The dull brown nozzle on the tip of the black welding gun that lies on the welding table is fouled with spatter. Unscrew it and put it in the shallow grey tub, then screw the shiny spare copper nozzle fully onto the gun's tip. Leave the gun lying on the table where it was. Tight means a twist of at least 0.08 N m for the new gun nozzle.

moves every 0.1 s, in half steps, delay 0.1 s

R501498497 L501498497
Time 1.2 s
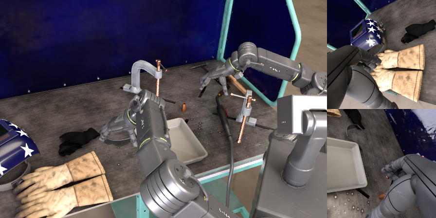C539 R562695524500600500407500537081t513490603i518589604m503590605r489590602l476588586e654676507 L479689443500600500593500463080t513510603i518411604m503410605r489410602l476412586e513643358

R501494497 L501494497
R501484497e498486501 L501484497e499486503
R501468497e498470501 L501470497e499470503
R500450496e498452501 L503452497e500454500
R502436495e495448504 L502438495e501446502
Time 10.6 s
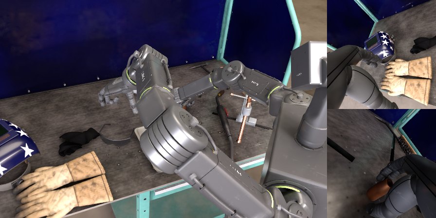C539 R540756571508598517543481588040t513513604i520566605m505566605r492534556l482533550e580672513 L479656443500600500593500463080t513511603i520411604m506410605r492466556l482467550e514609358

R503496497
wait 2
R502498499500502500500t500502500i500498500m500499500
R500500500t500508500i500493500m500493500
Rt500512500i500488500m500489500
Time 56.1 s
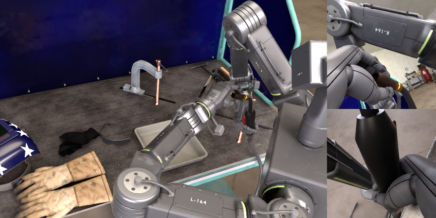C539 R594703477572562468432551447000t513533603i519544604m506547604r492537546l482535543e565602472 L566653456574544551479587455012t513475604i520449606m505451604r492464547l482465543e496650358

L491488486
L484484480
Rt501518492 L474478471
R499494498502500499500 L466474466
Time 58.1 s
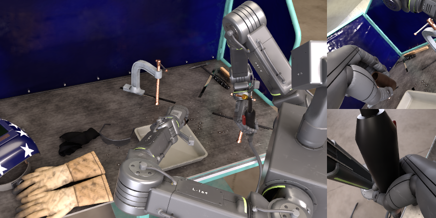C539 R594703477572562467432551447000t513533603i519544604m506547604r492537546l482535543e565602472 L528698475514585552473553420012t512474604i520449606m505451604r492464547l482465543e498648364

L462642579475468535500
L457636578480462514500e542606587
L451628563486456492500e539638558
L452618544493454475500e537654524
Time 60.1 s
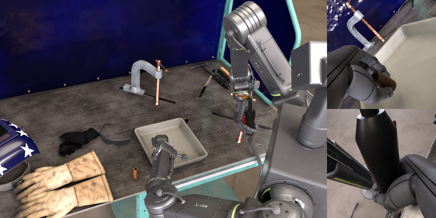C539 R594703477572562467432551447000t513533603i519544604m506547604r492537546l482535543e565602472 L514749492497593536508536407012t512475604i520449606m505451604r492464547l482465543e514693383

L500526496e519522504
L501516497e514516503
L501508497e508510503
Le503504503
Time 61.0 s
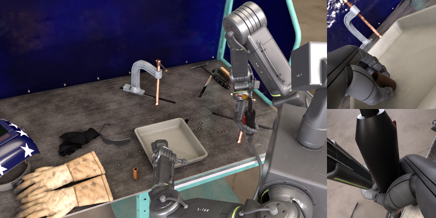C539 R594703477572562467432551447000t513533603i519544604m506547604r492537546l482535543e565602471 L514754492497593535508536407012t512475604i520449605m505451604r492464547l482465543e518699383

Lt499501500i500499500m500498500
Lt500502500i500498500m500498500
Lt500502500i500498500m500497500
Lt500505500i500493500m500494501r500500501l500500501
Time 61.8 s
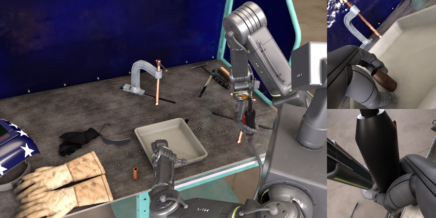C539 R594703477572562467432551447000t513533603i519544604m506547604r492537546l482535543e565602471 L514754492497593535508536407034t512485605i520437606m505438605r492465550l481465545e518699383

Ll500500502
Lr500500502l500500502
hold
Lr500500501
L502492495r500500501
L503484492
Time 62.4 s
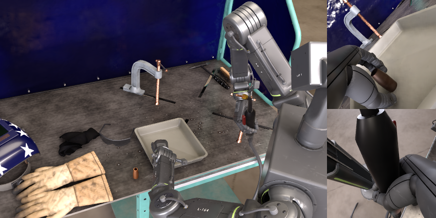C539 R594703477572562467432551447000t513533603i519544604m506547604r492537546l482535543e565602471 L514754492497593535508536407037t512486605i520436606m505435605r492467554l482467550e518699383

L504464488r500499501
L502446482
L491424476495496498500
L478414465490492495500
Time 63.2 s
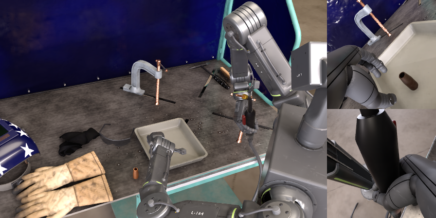C539 R594703477572562467432551447000t513533603i519544604m506547604r492537546l482535543e565602472 L508738483496596527517527405037t512486605i520436606m505435605r492466555l482467550e509692375

L420500402464470490500
L430506411467472491500e476468466
L446506433474478495500e483474479
L464504452481484496500
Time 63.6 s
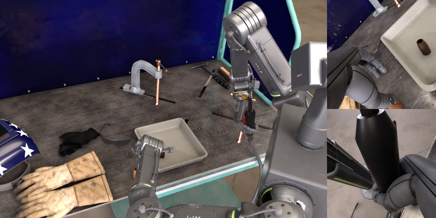C539 R594703477572562467432551447000t513533603i519544604m506547604r492537546l482535543e565602472 L495737468499600508534508406037t512486605i520436606m505435605r492466555l482467550e504687367

L481502473
hold
hold
L500498496
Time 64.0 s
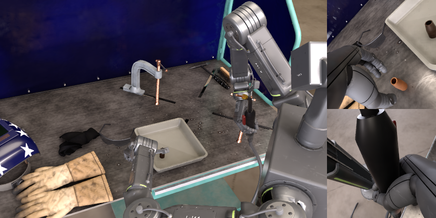C539 R594703477572562467432551447000t513533603i519544604m506547604r492537546l482535543e565602472 L491738462501600500541500409037t512486605i520436606m505435605r492466555l482467550e502684365

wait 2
L499506503
L498516507
L495534515
L494548517
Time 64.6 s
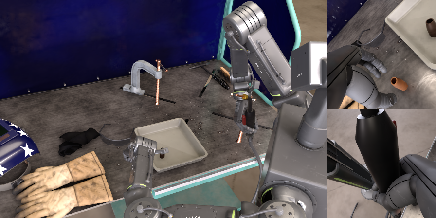C539 R594703477572562467432551447000t513533603i519544604m506547604r492537546l482535543e565602472 L490739462501600500541500409037t512486605i520436606m505435605r492466555l482467550e503685366

L492560518
L495564515
L497562510
L500554504
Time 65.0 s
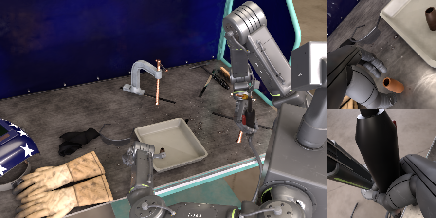C539 R594703477572562467432551447000t513533603i519544604m506547604r492537546l482535543e565602472 L489749466501600499540499409037t512486605i520436606m505435605r492466555l482467550e506689370

L500540500
L501526497
hold
hold
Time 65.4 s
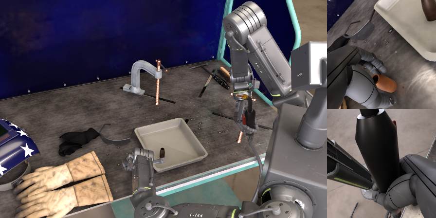C539 R594703477572562467432551447000t513533603i519544604m506547604r492537546l482535543e565602472 L488755466501600500541499409037t512486605i520436606m505435605r492466555l482467550e508692373

hold
hold
L503498497t500497500i500505499m500502500
L503498497501498502500t500491500i500510499m500508500
Lt500488500i500513500m500511500
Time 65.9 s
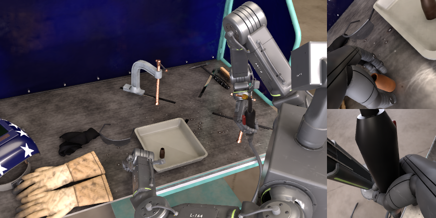C539 R594703477572562467432551447000t513533603i519544604m506547604r492537546l482535543e565602472 L489756466500600500541500409034t512484605i520439605m505437605r492466555l482467550e509693373

L503496497t500489500i500507500m500512500
Lt500496500i500505500m500505500
Li500501500m501500500
Lt501495498i500503499m500501499r500500499
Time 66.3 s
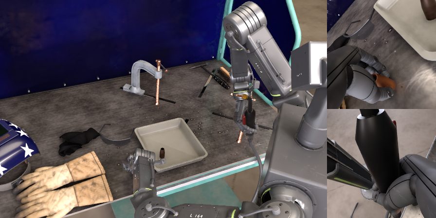C539 R594703477572562467432551447000t513533603i519544604m506547604r492537546l482535543e565602472 L489756466500600500541500409015t512475605i520448606m505447606r492466555l482467550e509693373

Lt501490497i499505498m500504498r500500497l500500498
Lt501492498i499504499l501500498
Li499505499r500500498l501500498
Lr500500498l501500498
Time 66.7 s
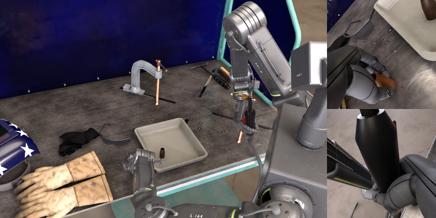C539 R594703477572562467432551447000t513533603i519544604m506547604r492537546l482535543e565602472 L489756466500600500541500409012t513473604i520449605m505447605r492466553l482467548e509693373

Lr500500498l500500498
Li499504499r500500498l500500498
hold
L501496497r500500498l500500498
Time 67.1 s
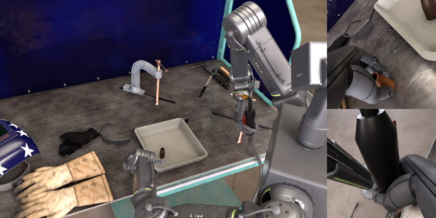C539 R594703477572562467432551447000t513533603i519544604m506547604r492537546l482535543e565602472 L489756466500600500541500409012t513474604i520450606m505447605r492466551l482467546e509693373

L501488497
L503472497502502499500
L506450493504502499500r499499499l500499499e482476486
L515422490514506497500e472472461
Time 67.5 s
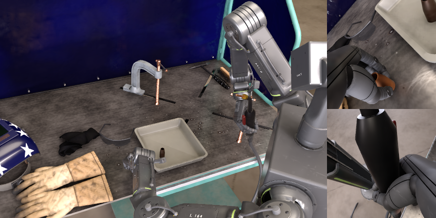C539 R594703477572562467432551447000t513533603i519544604m506547604r492537546l482535543e565602472 L489753466500600500541500409012t513474604i520449606m505447605r492466549l482467544e508692372

L526394484529514493500e465472432
L543372473548522492500t501491497r500499499l500499499e466484400
L559358465565532492500t501490497i499505498m500505498
L573354457578536496500t501489497i499506498r500499499
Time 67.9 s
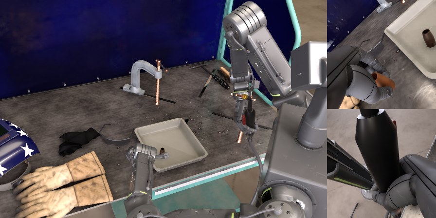C539 R594703477572562467432551447000t513533603i519544604m506547604r492537546l482535543e565602472 L493737465503598517534515407012t513473604i520449606m505447605r491465548l482465543e503688363

L583354453586540501500r500499499
L589356453590540506500
L592358454592540510500
L594360455592540512500
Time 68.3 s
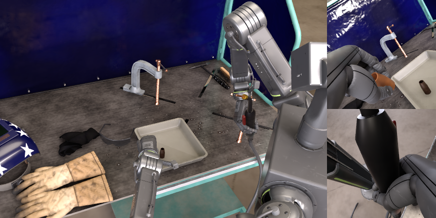C539 R594703477572562467432551447000t513533603i519544604m506547604r492537546l482535543e565602472 L506713459509581558514556419012t513473604i520450605m505447605r492464547l482465543e503691343

L595362457590540511500
L593362458585542508500
L592362461577546505500
L591360463563552502500
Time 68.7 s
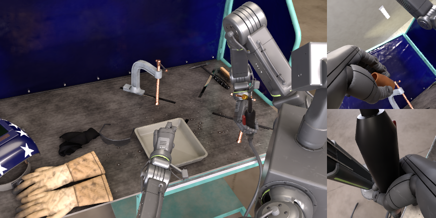C539 R594703477572562467432551447000t513533603i519544604m506547604r492537546l482535543e565602472 L521690454521547586495588453012t513473604i520450605m505447605r492464547l482465543e503690333

L592360465547560499500
L590356466525566499500
L589356468504568499500
L586362472483564500500
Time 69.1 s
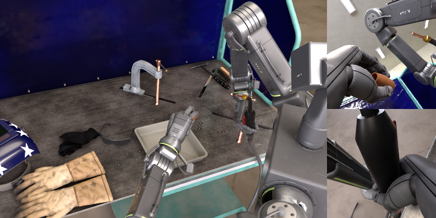C539 R594703477572562467432551447000t513533603i519544604m506547604r492537546l482535543e565602472 L535667449548526584484597479012t513473604i520450605m505447605r492464547l482465543e498677335

L585374476467556502500
L575398482461544504500
L564428488464530505500
L547458495474518504500
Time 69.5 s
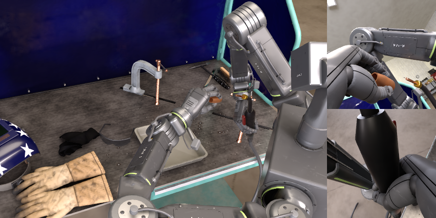C539 R594703477572562467432551447000t513533603i519544604m506547604r492537546l482535543e565602472 L549648445570538561476592469012t513473604i520450605m505447605r492464547l482465543e496650341

L532482501t500491497i500505498
L520494501t500493498i500504499m500504499
hold
Li499503499
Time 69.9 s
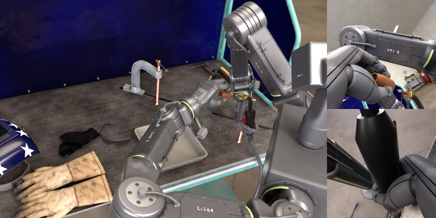C539 R594703477572562467432551447000t513533603i519544604m506547604r492537546l482535543e565602472 L554645445572544553473589463012t512474604i521450605m505447605r492464547l482465543e497640344

L503500497
hold
hold
L506502504500504500500
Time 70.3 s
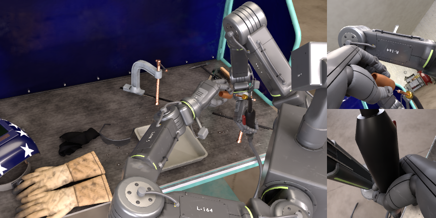C539 R594703477572562467432551447000t513533603i519544604m506547604r492537546l482535543e565602472 L554645445572544553473589463012t512474604i520450605m506447605r492464547l482465543e497640344

L511506513500508500500
L519512523500512500500
L527516531500514500500
L532520528
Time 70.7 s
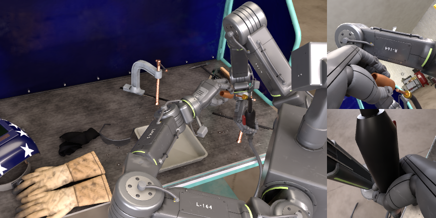C539 R594703477572562467432551447000t513533603i519544604m506547604r492537546l482535543e565602472 L556646448575544550472589464012t512474604i520450605m506447605r492464547l482465543e497640347

L535520525
L536520521t501491497
L537520518500500500500t501493498
L534520517
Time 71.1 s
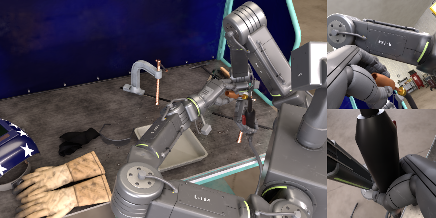C539 R594703477572562467432551447000t513533603i519544604m506547604r492537546l482535543e565602472 L561650452577544547470589465012t512473604i520450605m506447605r492464547l482465543e497643355

L532518516m499504498
L527516513t501493498
L523512509
L517508506
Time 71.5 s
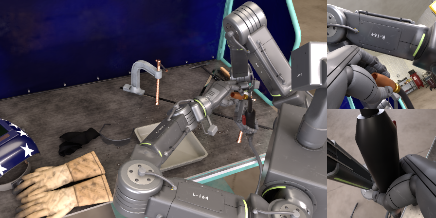C539 R594703477572562467432551447000t513533603i519544604m506547604r492537546l482535543e565602472 L566653455577544547470589465012t513474604i520450605m505448605r492464547l482465543e497646360

L514504503
L509502501
L508502499503502501500
L506502498512508510500t501492498i499505498
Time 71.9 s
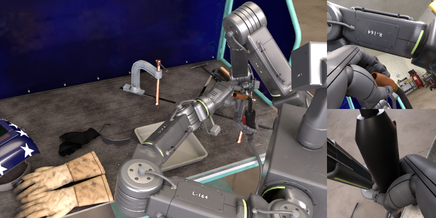C539 R594703477572562467432551447000t513533603i519544604m506547604r492537546l482535543e565602472 L568654457577544547470589465012t513473604i520449605m504448605r492464547l482465543e498648362

L504502499526518518500t501491498i499506498m500504499
L504502499546528530500t500491497i499507498m500505498e512482538
L504502499559538537500
L504502499568542543500i498507498
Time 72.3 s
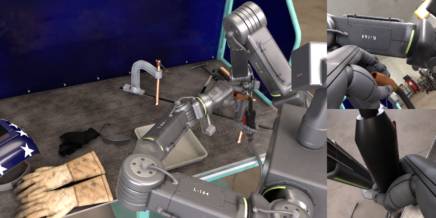C539 R595703477572562467432551447000t513533603i519544604m506547604r492537546l482535543e565602472 L568654457577545546459589482011t513472604i521449605m504447605r492464547l482465543e498646365

L501502497568542545500
L500502496557536538500
R499494496 L498500494540526527500
L497498493524516517500
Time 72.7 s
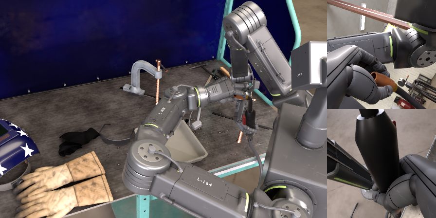C539 R594703477572562467432551447000t513533603i519544604m506547604r492537546l482535543e565602472 L568654457576546546440577523011t513472604i520449605m504448604r492464547l482465543e501644373

L495496491
L494494490
L492494490t500494499i499505499m501503500
hold
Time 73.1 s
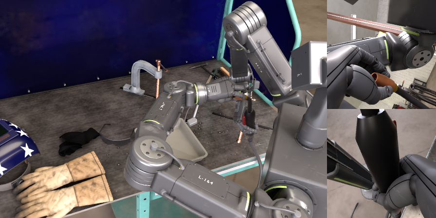C539 R594703477572562467432551447000t513533602i519544604m506547604r492537546l482535543e565602472 L567654456576547545438571532011t513473604i520450605m504448604r492464547l482465543e502643375

Lt500491498m500503499
Lt500489497i499505498
L500496496t500488496m500504498
Rt500517493
Lt500487496i499507498m500505498
L500496494508502505500
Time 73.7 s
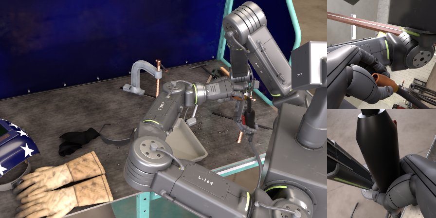C539 R594703477572562467432551447000t513533603i519544604m506547604r492537546l482535543e565602471 L567653456576547545438571532011t513474604i520450605m505448605r492464547l482465543e502642375

L502498495525508514500
L505498496547516529500e511484517
L506500498570528544500
L506502498585536555500
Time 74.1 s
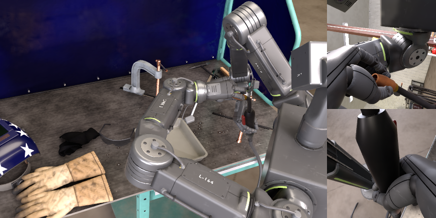C539 R594703477572562467432551447000t513533603i519544604m506547604r492537546l482535543e565602471 L567653456574546548433560545011t513473604i521451606m505449605r492464547l482465543e503642375

L503500497592542561500
L503500497591544564500e527450520
L501498497589548565500
L501498497588552567500
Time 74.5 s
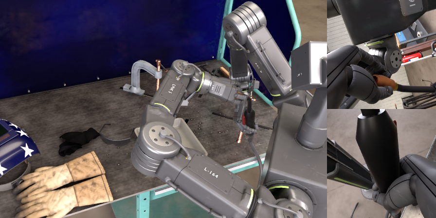C539 R594703477572561467432551447000t513533603i519544604m506547604r492537546l482535543e565602472 L567654456571545555437505577011t512473604i521451605m505448605r492464547l482465543e506636379

L501498497586554568500
L501498497586554568500e529432493
L501496497586552568500e529424480
L501496497586552568500
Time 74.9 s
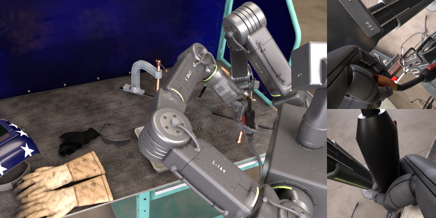C539 R594703477572561467432551447000t513533603i519544604m506547604r492537546l482535543e565602471 L567654457571544555470448580011t512474604i521451605m505448605r492464547l482465543e510627381

L501496497586554568500
Ri499493497m498483488 L503496497583554567500
L503496497583554567500e507460452
L502496495585552566500
